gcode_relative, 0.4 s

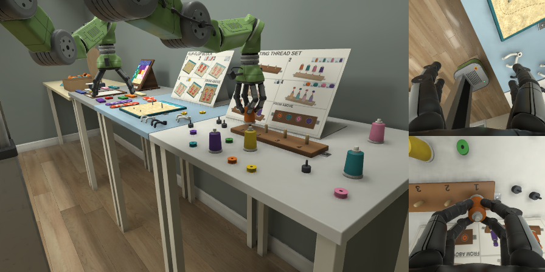R 603 -72 83, 0 0 -100, 4 100 0, 11, tips 18 -13 146, 18 14 146, -18 12 145, -18 -12 146. L 319 406 135, 0 0 -100, 86 -52 0, 126, tips 18 74 147, 18 -74 147, -18 -74 147, -18 74 147. Base. Camera -75 -685 297, 58 75 -32, 78 -63 -5

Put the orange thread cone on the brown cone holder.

T1 G91 G1 X-0.1 Y-0.1 Z-17.4 A0.0 B0.0 C0.0 S0.0
T1 M100 (index) 0.0 -1.0 0.0
T1 M100 (middle) 0.0 0.4 -0.4
T1 M100 (ring) 0.0 1.1 -1.0
